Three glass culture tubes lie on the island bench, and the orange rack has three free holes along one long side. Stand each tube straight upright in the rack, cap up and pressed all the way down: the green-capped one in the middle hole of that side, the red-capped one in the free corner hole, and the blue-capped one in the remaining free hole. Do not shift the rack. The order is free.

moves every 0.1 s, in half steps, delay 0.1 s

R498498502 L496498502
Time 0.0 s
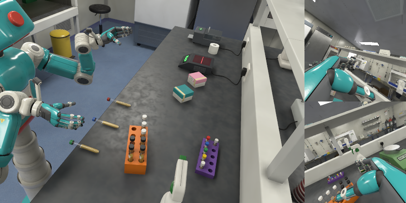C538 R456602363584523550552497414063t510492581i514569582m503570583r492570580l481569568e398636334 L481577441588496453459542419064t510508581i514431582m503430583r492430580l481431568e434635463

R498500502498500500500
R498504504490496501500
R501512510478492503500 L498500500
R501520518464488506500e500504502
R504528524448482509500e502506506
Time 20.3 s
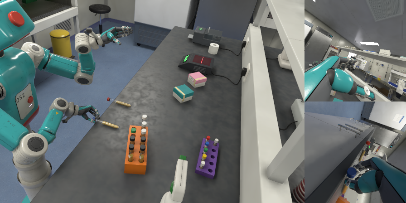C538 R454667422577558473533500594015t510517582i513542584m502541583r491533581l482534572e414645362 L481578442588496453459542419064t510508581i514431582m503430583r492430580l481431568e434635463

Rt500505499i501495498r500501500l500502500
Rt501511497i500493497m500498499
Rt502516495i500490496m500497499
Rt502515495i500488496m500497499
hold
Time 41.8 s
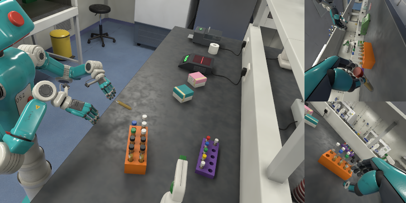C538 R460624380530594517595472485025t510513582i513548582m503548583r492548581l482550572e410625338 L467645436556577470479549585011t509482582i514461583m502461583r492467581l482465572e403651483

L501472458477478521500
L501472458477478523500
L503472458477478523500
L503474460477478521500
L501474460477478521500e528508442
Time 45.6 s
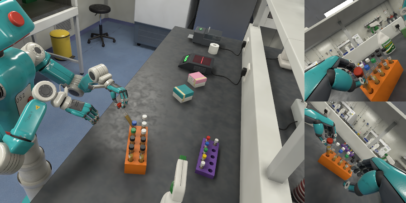C538 R460624380530594518595472485025t510513582i513548582m503548583r492548581l482550572e410625338 L482630404529578444420552530011t509482582i514461583m502461583r492467581l482465572e427647455

L498502502500500504500
L500498500501500508500
L512494499503500518500
L522492497506500528500
L530490494506500534500e539444485
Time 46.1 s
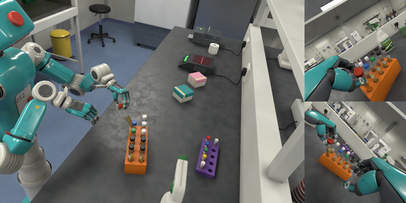C538 R460624380530594518595472485025t510513582i513548582m503548583r492548581l482550572e410625338 L484630404521581446415543531011t509482582i514461583m502461583r492467581l482465572e428645454

L534492494506500534500e539436489
L536494496506500534500e535432488
L536496496506500534500e531428480
L534498496504498534500
L528502496504498528500
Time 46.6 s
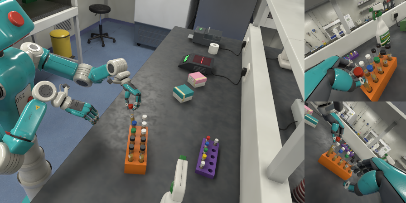C538 R460624380530594518595472485025t510513582i513548582m503548583r492548581l482550572e410625338 L493629402495587451406513533011t509482582i514461583m502461583r492467581l482465572e438629451

L514506497503500516500
L502510502
L496514504t499488496i500508497m501503498
L496518504t499487496
L496518502t499485495i499509497m500503498
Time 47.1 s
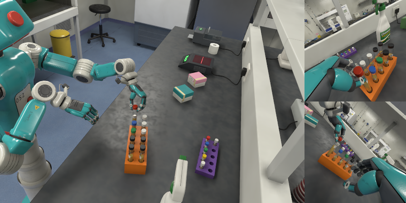C538 R460624380530594518595472485025t510513582i513548582m503548583r492548581l482550572e410625337 L496630401486587452406503533011t510482582i514461583m503461582r492467581l482465572e440621446

Lt499486496
Li499510497
Lm500505498
L498510502t498490497i499508497m500503499
L498504502t499497499i499503499m500501500
L496500502t500501500i499499500m500499500r500499500l500499500
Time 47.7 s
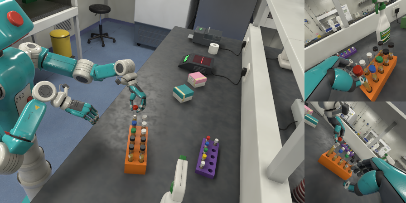C538 R460624380530594518595472485025t510513582i513548582m503548583r492548581l482550572e410625338 L496630401486587452406503533011t511481582i515461583m502461582r492467581l482465572e440621446

L496496502t500503500i500497500m500496500r500496500l500496500
L494494502t500504500i500495500m500494500r500494500l500495500
L492484501505498490500t500506500i500491500m500493501r500489500l500488500
L492476501511498481500t500503500i500494500
L490470501513498477500t500501500m500497500r500492500
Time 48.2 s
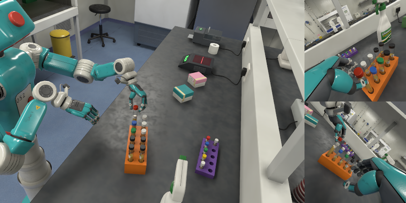C538 R461624380530594518595472485025t510513582i513548582m503548583r492548581l482550572e410625338 L496628401490588454405506532024t510487582i514453583m502454582r492458581l481456572e440621446

L490470501515496477500m500498500r500495500l500496500
L484476499515496477500t499499500
L476482496514496475500
L472492494513498477500
L472502496511498481500
